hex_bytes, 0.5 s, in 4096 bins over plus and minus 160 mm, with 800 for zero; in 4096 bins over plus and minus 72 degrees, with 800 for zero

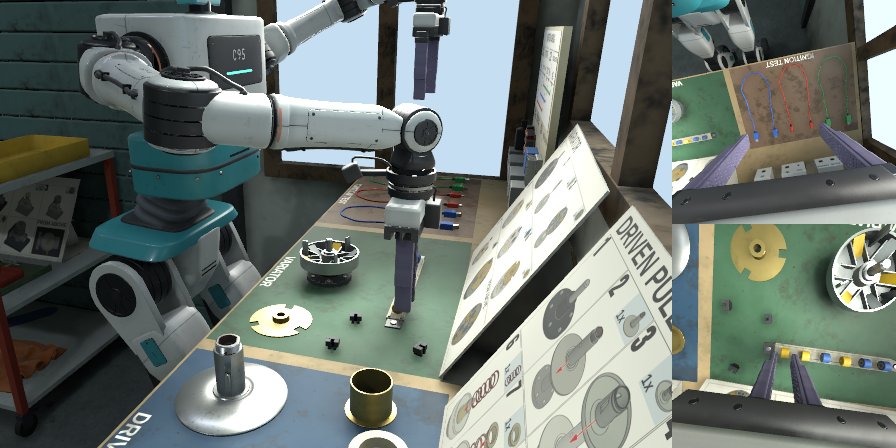R 105 386 718, 0 100 0, 29 0 96, 25. L 206 136 1254, 0 100 0, 33 0 94, 128. Base. Camera 1217, 0 35 94, 100 0 0

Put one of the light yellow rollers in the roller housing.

82181173B8017FB7F8FFF800800800800800800000800800800
